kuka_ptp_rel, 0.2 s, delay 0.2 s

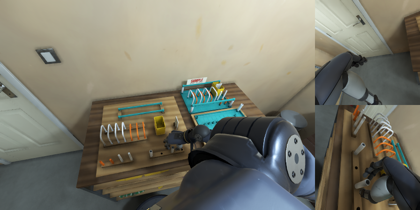R joints -46 35 11 124 48 -45 -27, 270 -304 77, 0 -1 -100, 87 50 0, 27, tips 15 26 125, 24 68 126, 6 68 125, -10 40 66, -22 39 60. L joints 23 61 9 141 67 -107 41, 392 317 430, 0 0 -100, -100 0 0, 96, tips 15 12 123, 21 -106 124, 4 -106 125, -13 -107 122, -28 -104 102. Torso joints 850. Base. Head -41 49. Camera 109 -51 759, 50 -44 -75, -66 -75 0

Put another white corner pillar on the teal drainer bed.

R: GRIP(13.3)
R: SET_thumb({thumb_x 0.1, thumb_y 1.9, thumb_z 0.1})
R: SET_index({index_x 0.1, index_y -2.6, index_z 0.1})
R: SET_middle({middle_x 0.0, middle_y -2.1, middle_z 0.1})
L: PTP_REL {A1 0.05, A2 0.00, A3 -0.07, A4 -0.01, A5 -0.01, A6 0.00, A7 0.01}
